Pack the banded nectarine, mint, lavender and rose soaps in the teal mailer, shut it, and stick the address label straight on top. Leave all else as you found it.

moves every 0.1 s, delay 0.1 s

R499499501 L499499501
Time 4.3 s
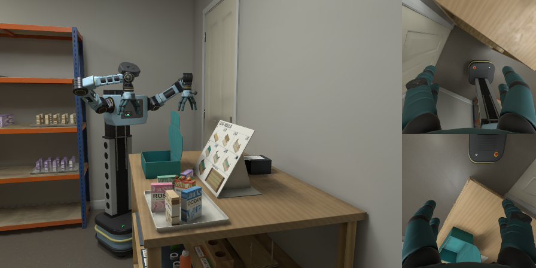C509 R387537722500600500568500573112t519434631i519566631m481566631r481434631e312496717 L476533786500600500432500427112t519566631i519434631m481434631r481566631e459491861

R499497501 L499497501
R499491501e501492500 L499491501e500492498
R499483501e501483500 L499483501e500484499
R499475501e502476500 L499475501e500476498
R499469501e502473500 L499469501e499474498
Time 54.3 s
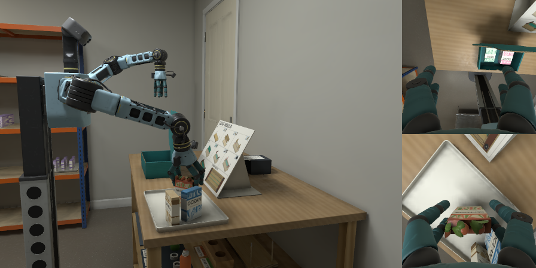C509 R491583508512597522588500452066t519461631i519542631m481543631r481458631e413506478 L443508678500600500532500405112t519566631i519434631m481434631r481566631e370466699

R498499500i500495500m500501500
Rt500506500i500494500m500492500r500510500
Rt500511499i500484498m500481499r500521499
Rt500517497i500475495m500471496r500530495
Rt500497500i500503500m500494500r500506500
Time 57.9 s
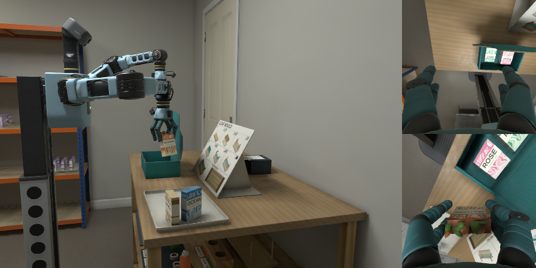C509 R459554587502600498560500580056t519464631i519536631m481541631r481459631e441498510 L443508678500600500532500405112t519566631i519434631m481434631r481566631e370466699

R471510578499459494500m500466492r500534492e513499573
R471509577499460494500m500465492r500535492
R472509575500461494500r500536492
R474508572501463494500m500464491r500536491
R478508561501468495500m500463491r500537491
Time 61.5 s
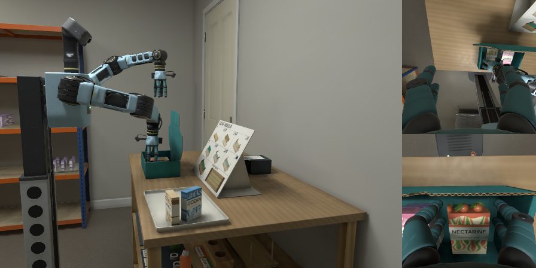C509 R436593637493600498472500596091t519446631i519553632m481554631r481446631e439519564 L443508679500600500532500405112t519566631i519434631m481434631r481566631e370466699

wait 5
R500500497
hold
R500500497
hold
hold
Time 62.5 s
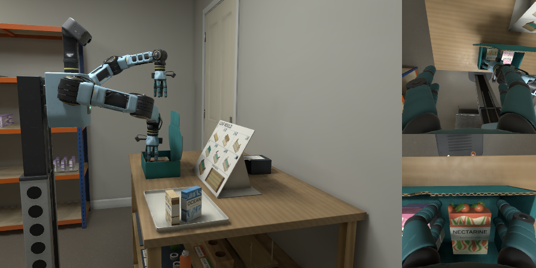C509 R436593637493600498472500596094t519445631i519555632m481555631r481445631e439519563 L443508679500600500532500405112t519566631i519434631m481434631r481566631e370466699

hold
R499482499e503488499
R499464499
R499446499
R499439498
R499442498
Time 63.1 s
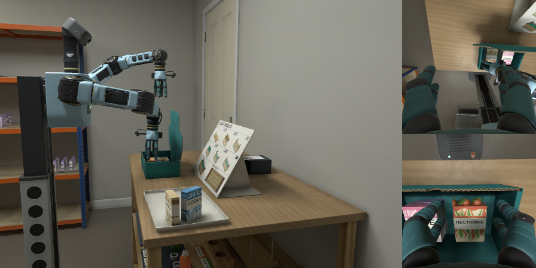C509 R436583637494600498472500596094t519445631i519555632m481555631r481445631e441513562 L443508679500600500532500405112t519566631i519434631m481434631r481566631e370466699

R499452499
R500470499
R500486499
Re500494500
hold
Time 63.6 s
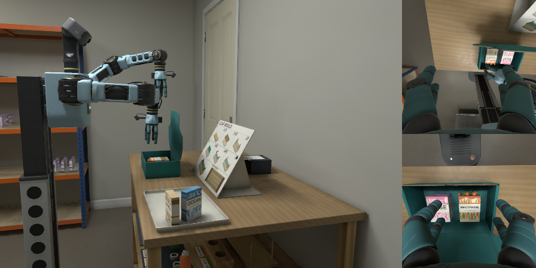C509 R436565637494600498472500596094t519445631i519555632m481555631r481445631e442506561 L443508679500600500532500405112t519566631i519434631m481434631r481566631e370466699

hold
hold
B500498500
B497490496
B492476490
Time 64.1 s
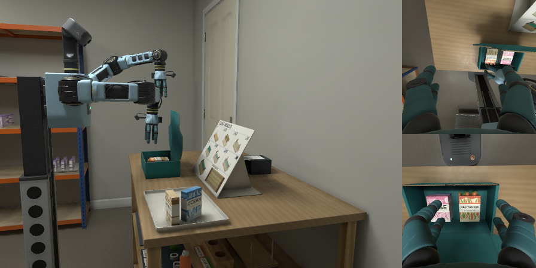C509 R436565637493600498472500596094t519445631i519555632m481555631r481445631e442504561 L443508679500600500532500405112t519566631i519434631m481434631r481566631e370466698

B487464484
B486460483
B489467486
B494482493
hold
